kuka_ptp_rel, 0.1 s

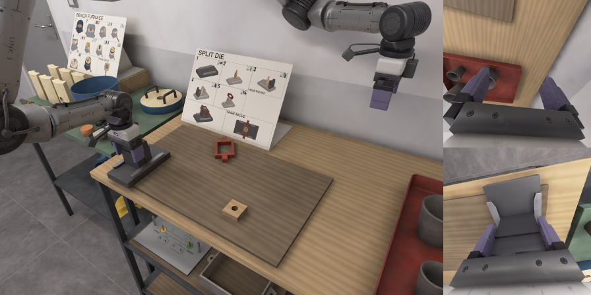R joints -6 35 -97 110 -11 -76 8, -50 -122 87, 1 0 -100, -100 -1 -1, 70. L joints 41 24 -43 77 42 -97 32, 578 211 285, 0 0 -100, 0 100 0, 94. Torso joints 632. Base. Camera 660 -568 633, -50 65 -57, 82 57 -6

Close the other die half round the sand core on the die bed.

R: PTP_REL {A1 0.03, A2 -0.31, A3 0.07, A4 -0.44, A5 0.09, A6 0.10, A7 -0.04}
R: GRIP(84.0)
L: PTP_REL {A1 0.00, A2 0.07, A3 0.02, A4 0.02, A5 0.01, A6 -0.02, A7 -0.04}
